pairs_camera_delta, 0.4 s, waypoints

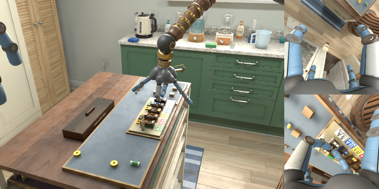R 94 21 1250, -5 87 48, -36 44 -82, 14, tips 0 -17 162, 144 0 159, 0 17 163, -146 0 158. L -293 -24 387, 2 89 46, 48 -41 77, 195, tips 0 110 179, 110 0 179, 0 -110 179, -110 0 179. Base. Camera 664, -2 -89 -46

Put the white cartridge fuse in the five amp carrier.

R: position x=-1 y=-7 z=-2 rotation rx=+0.0 ry=-0.2 rz=-0.1 grip=+2 thumb thumb_x=+0 thumb_y=-2 thumb_z=+1 index index_x=+3 index_y=+0 index_z=-3 middle middle_x=+0 middle_y=+0 middle_z=+0 ring ring_x=-1 ring_y=+0 ring_z=-1 | L: position x=+0 y=+0 z=+0 rotation rx=+0.1 ry=+0.0 rz=+0.0 | base forward=+0 left=+0 turn_left=+0.0
